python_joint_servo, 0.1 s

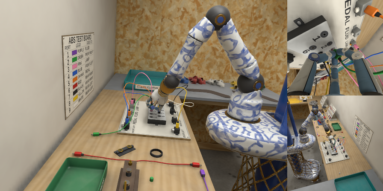R joints -14 34 -18 127 -87 26 133, 488 -155 89, 28 -58 -76, 54 -56 63, 6, tips 0 -7 144, 14 5 145, -11 5 145. Torso joints 598. Base. Camera 534 955 516, 1 -95 -31, -100 -4 8
arm.servo_j([-0.245, 0.588, -0.307, 2.222, -1.516, 0.457, 2.326])
arm.gripper.move(0.006)
arm.move_thumb(0.000, -0.007, 0.144)
arm.move_index(0.014, 0.005, 0.145)
arm.move_middle(-0.011, 0.005, 0.145)
torso.move(0.598)
base.move(0.000, 0.000, 0.000)

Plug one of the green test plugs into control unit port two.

arm.servo_j([-0.249, 0.612, -0.311, 2.224, -1.562, 0.447, 2.382])
arm.gripper.move(0.012)
arm.move_thumb(0.000, 0.004, 0.137)
arm.move_index(-0.018, -0.005, 0.122)
arm.move_middle(0.018, -0.006, 0.124)
